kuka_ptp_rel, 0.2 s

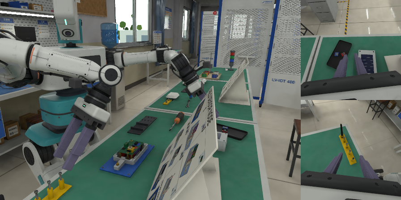R joints 116 31 -122 90 -82 106 154, 466 -327 102, -15 -56 -81, -97 26 0, 64. L joints 99 34 -97 84 -118 79 77, 669 247 108, 55 24 -80, 40 -92 0, 26. Torso joints 254. Base. Camera 959 -607 427, -57 77 -29, 81 59 1

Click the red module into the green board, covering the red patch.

R: PTP_REL {A1 0.03, A2 0.05, A3 0.00, A4 0.09, A5 0.00, A6 0.00, A7 0.04}
L: PTP_REL {A1 -2.35, A2 -3.19, A3 -0.65, A4 -10.06, A5 -0.93, A6 1.82, A7 4.62}
